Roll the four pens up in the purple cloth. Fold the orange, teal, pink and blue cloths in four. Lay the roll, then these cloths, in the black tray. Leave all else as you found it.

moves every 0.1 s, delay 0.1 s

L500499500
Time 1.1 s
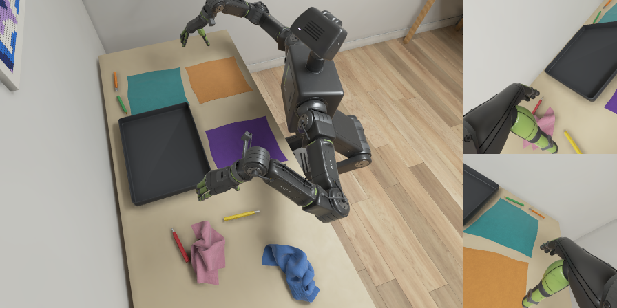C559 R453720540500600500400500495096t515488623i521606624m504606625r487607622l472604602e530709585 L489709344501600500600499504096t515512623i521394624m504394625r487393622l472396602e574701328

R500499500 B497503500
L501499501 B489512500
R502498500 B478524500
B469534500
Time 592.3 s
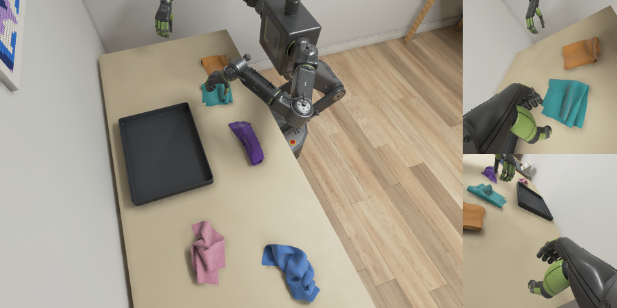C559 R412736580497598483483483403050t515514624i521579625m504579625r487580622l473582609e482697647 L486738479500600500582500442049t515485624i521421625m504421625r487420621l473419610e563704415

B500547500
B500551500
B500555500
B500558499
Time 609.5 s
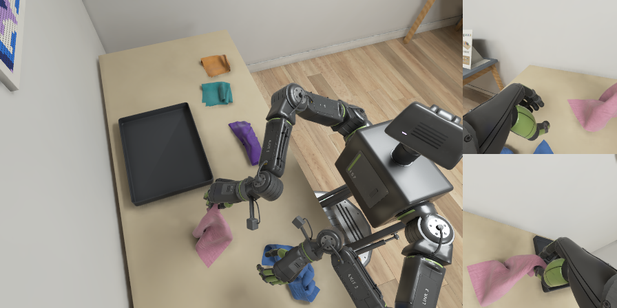C559 R488707329480598504403480516000t516544622i520558625m504558624r487554622l472556609e543663398 L526731293447581525551507586030t515475624i521430625m504430625r487430621l472428609e607707240

R510473502500498503500e509486504 L503498507502494504500t500502500
R510473502500498503500e510486503 L503498506502494504500t500501500i500499500r500501500l500501500
R510473502500498503500e509488503 L502498506502494504500t500502500m500501500
R510474501501497503500e508489503 L502498507502495504500t500498500i500501500r500501500l500501500
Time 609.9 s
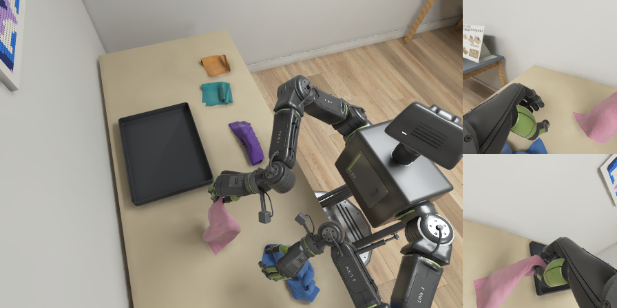C559 R492695329475597503404475513000t516544622i520558625m504558624r487554622l472556609e547657400 L527730295440577523542507590027t515473624i521431625m504431625r487431621l472429609e603709242

R510474501501497504500 L502498506501495504500t500494499i500503499
R509476501500498504500 L502499506501496504500t500499500i500499500r500501500l500501500
R507482502500498503500 L502499505501497503500t500495499i500502500m500502500
R505488501 L501499504500498502500t500501501i500499501m500501500
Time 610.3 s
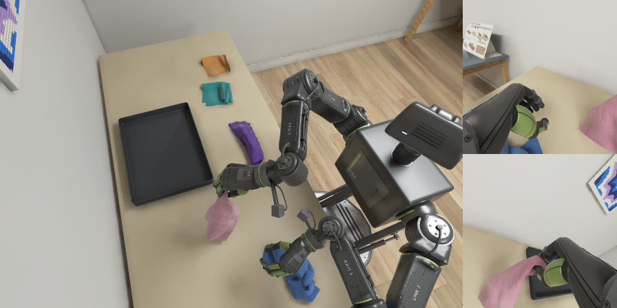C559 R496685329470595503405470509000t516544622i520558625m504558624r487554622l472556609e551652402 L528730297434572520536507593023t515470623i521432625m504432625r488432621l472430609e600710244

L500498502500499501500t500496500i500502500m500501500
Lt500505501i500500501
hold
L501499501i500499500
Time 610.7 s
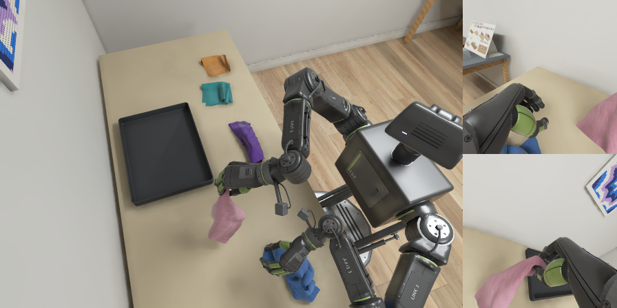C559 R496683329469595503405469508000t516544622i520558625m504558624r487554622l472556609e551651402 L528730298433572519535507594022t515470624i521433626m504433625r488432621l472430609e599710245

hold
hold
hold
hold
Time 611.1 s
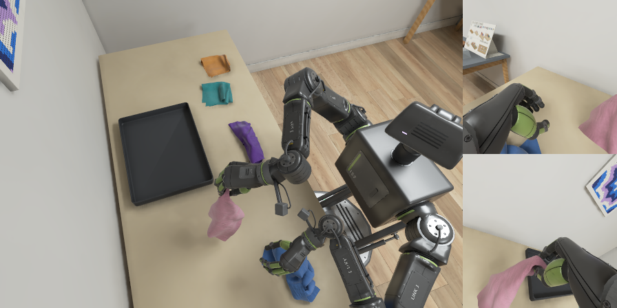C559 R496683329469595503405469508000t516544622i520558625m504558624r487554622l472556609e551651402 L528730298433572519535507594026t515474624i521432625m504433625r488432621l472430609e599710245

hold
hold
hold
hold
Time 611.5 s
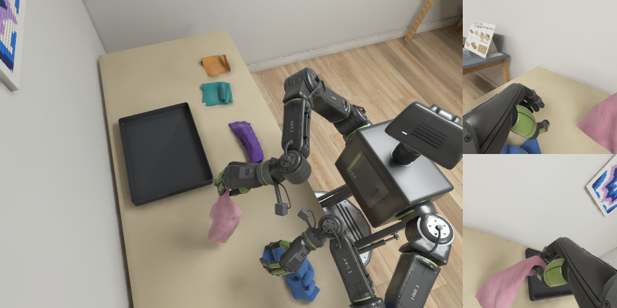C559 R496683329469595503405469508000t516544622i520558625m504558624r487554622l472556609e551651402 L528730298433572519535507594026t515474624i521432625m504433625r488432621l472430609e599710245

hold
hold
hold
hold
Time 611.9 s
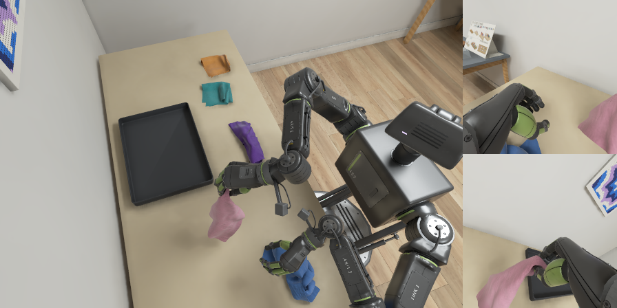C559 R496683329469595503405469508000t516544622i520558625m504558624r487554622l472556609e551651402 L528730298433572519535507594026t515474624i521432625m504433625r488432621l472430609e599710245

hold
hold
hold
hold
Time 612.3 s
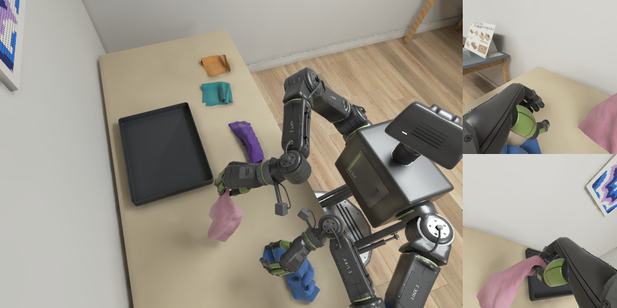C559 R496683329469595503405469508000t516544622i520558625m504558624r487554622l472556609e551651402 L528730298433572519535507594026t515474624i521432625m504433625r488432621l472430609e599710245

hold
hold
R502499503500496500500 L500498500500502500500
R503498505500492499500 L499498499500505500500e509496494
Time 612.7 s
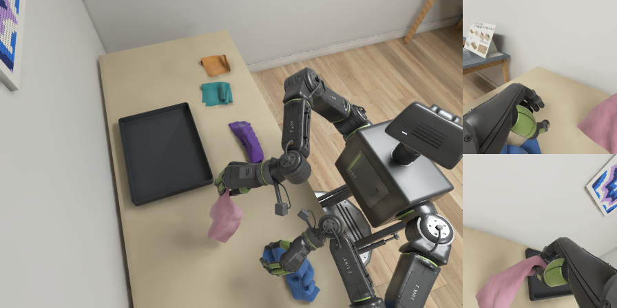C559 R497684329469595503405469506000t516544622i520558625m504558624r487554622l472556609e551651403 L528730298433572520536507593026t515474624i521432625m504433625r488432621l472430609e600710244

R505497507499488498500 L499497498499508499500
R507498508499484498500 L499497496499510499500
R507499508500482498500 L498497496499511500500
R507498508500483498500e497506527 L497497496500511500500
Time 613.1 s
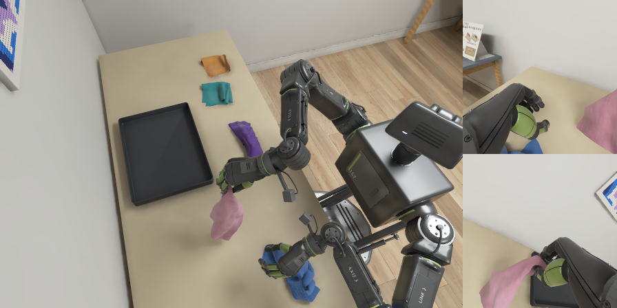C559 R499683332472596496405472485000t516544622i520558625m504558624r487554622l472556609e549652414 L527729296437573528548507587026t515474624i521432625m504433625r488432621l472430609e607709240

R506498508500483498500e498506525 L497497496500511499500
R506498508500482498500 L498497496500511499500
R507498508500482498500 L498497497499511500500
R507499508501483498500 L497498497499511500500
